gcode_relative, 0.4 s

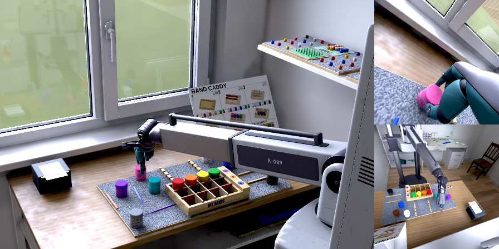R 902 -41 63, 0 0 -100, 87 -49 0, 21, tips 15 18 122, 16 72 123, 7 35 84, -8 31 76, -18 31 68. Base. Camera -386 1012 1000, 64 -65 -41, -70 -71 3

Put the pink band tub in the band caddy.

G91 G1 X-16.5 Y-1.8 Z47.0 A0.1 B0.2 C-9.5 S3.6
M100 (thumb) 0.2 5.1 -1.4
M100 (index) -0.1 -2.7 -0.3
M100 (middle) 0.1 -1.7 -4.5
M100 (ring) 0.2 -1.3 -4.9
M100 (little) 0.9 -1.2 -5.0
